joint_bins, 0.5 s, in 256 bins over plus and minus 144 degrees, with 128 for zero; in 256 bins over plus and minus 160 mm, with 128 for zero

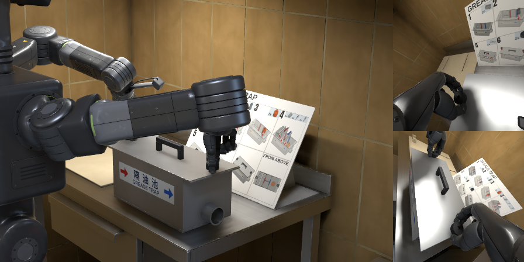R joints 120 59 -123 115 93 -40 11, 450 -196 171, 0 0 -100, 72 69 0, 27, tips 15 26 125, 24 68 126, 7 68 126, -10 40 66, -21 39 60. L joints 103 31 -101 114 67 -103 124, 454 141 172, 1 0 -100, -73 -69 -1, 28, tips 15 -26 124, 24 -68 125, 6 -69 126, -10 -40 66, -21 -39 59. Torso joints 324. Base. Camera -600 -1310 723, 64 71 -29, 75 -66 1

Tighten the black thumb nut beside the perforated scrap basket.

122 126 136 135 103 110 176 22 130 148 120 126 117 124 127 118 124 128 128 124 129 128 125 129 138 127 135 121 146 102 23 130 109 121 127 137 125 128 137 125 128 128 126 128 128 127 128 128 128 128
